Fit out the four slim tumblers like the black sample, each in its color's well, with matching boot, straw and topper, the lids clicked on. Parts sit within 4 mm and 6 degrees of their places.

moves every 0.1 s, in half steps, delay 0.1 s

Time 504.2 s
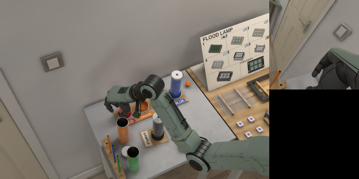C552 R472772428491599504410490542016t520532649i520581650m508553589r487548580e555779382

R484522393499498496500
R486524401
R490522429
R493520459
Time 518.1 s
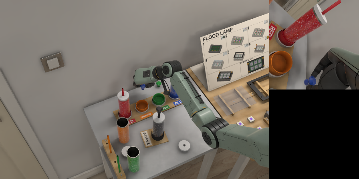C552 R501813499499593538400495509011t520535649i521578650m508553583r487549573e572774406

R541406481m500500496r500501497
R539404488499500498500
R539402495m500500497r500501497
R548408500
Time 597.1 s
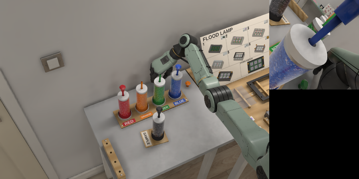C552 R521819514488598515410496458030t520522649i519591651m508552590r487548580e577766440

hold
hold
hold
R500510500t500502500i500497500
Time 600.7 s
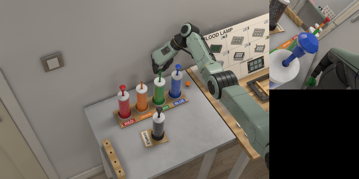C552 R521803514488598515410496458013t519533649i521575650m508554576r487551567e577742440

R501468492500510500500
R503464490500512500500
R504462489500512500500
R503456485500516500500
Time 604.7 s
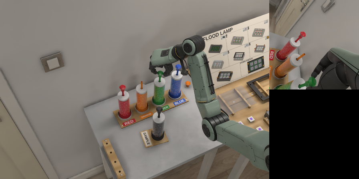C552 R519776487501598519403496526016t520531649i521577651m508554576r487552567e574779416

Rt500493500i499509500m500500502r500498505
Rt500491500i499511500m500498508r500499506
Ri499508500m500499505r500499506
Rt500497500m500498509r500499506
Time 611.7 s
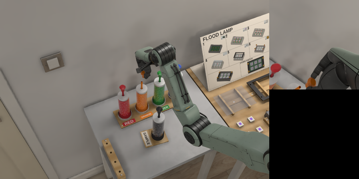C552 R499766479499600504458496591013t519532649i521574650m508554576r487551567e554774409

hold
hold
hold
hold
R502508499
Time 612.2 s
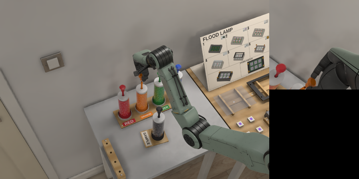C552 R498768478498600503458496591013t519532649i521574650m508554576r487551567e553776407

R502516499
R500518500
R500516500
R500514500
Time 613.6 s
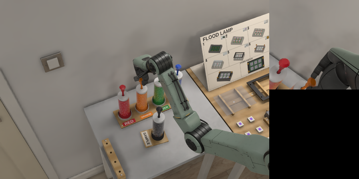C552 R498775478498600503458496591014t519531649i521574651m508554576r487551567e555780404

Rt500499500i500501500
hold
Rt500499500i500501500
Rt500499500i499501500
Rt500495500i499505500m500500501r500500501
Rt500492500i498511499m500500502r500498506
Rt500490500i499513499m500499508r500499506
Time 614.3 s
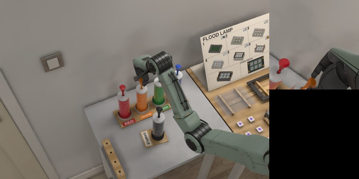C552 R498775478498600503458496591020t519527649i520578651m508554576r487551568e555780404

Rt500492500i499511499m500499505r500499506
Ri500506500m499500507r500499506
Rt500499500m499500507r500499506
Rt500501500r500499504
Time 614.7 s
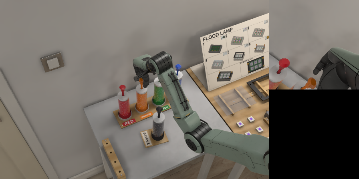C552 R498775478498600503458496591035t519518649i519591650m508553584r487549577e555780404

Rt500502500m500499504
Rm500500502
hold
R500482500
R500448500
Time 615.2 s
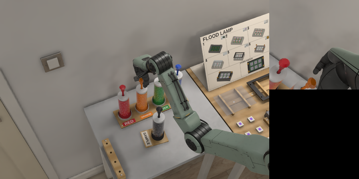C552 R498775478498600503458496591033t519520649i520592650m508552589r487549579e555780404

R500430500
R500434500
R500456500
R500480500
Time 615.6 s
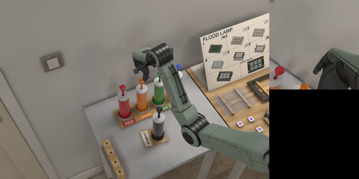C552 R498763478498600504458496590033t519520649i520592650m508553590r487549579e551773408

hold
hold
hold
hold
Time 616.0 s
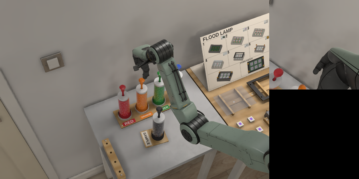C552 R498760478498600503458496591033t519520649i520592650m508553590r487549579e551771409

hold
hold
hold
hold
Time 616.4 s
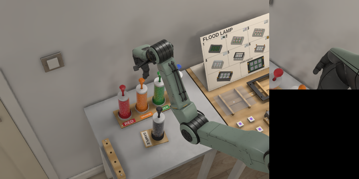C552 R498760478498600503458496591033t519520649i520592650m508553590r487549579e551771409

hold
hold
hold
hold
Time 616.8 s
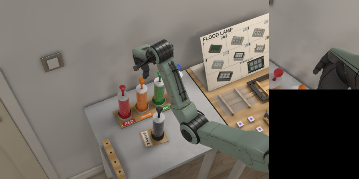C552 R498760478498600503458496591033t519520649i520592650m508553590r487549579e551771409

done
